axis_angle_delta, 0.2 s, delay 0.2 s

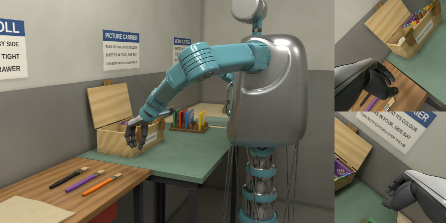R 514 -396 275, 17 13 -98, 98 -9 16, 17, tips 15 31 125, 21 63 126, 5 63 125. L 462 287 111, 6 -3 -100, -94 34 -7, 16, tips 15 -31 124, 21 -63 125, 4 -63 126. Base. Camera -2 1401 465, 29 -94 -18, -96 -29 1

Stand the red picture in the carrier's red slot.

right position: -3.7 -7.0 -7.5; rotation: 0.05 0.99 0.16 7.6; gripper: 1.8; thumb: 0.0 0.0 0.0
left position: 0.0 0.0 0.0; rotation: 0.86 0.47 0.21 0.1; gripper: 1.7; thumb: 0.0 0.0 0.0; index: 0.0 0.0 0.0; middle: 0.0 0.0 0.0
